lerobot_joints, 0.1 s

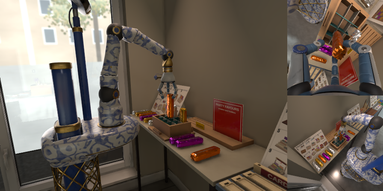R joints -34 7 -40 115 5 60 -8, 424 -19 249, 0 0 -100, 100 0 0, 54, tips 0 -40 147, 29 15 148, -29 15 148. Torso joints 540. Base. Camera -108 -944 449, 36 92 -18, 93 -38 -5
{"j1.pos": -34.5, "j2.pos": 6.5, "j3.pos": -40.1, "j4.pos": 115.2, "j5.pos": 5.0, "j6.pos": 59.7, "j7.pos": -8.1, "grip.pos": 38, "thumb_x.pos": 0.0, "thumb_y.pos": -39.5, "thumb_z.pos": 146.8, "index_x.pos": 29.1, "index_y.pos": 15.2, "index_z.pos": 147.8, "middle_x.pos": -28.9, "middle_y.pos": 15.3, "middle_z.pos": 148.0, "t1.pos": 539.8, "forward.pos": 0.0, "left.pos": 0.0, "turn_left.pos": 0.0}

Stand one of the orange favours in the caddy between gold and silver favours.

{"j1.pos": -34.5, "j2.pos": 6.5, "j3.pos": -40.1, "j4.pos": 115.2, "j5.pos": 5.0, "j6.pos": 59.8, "j7.pos": -8.1, "grip.pos": 28, "thumb_x.pos": 0.0, "thumb_y.pos": -39.3, "thumb_z.pos": 146.8, "index_x.pos": 25.1, "index_y.pos": 14.7, "index_z.pos": 147.3, "middle_x.pos": -24.0, "middle_y.pos": 14.0, "middle_z.pos": 147.0, "t1.pos": 539.8, "forward.pos": 0.0, "left.pos": 0.2, "turn_left.pos": 0.0}
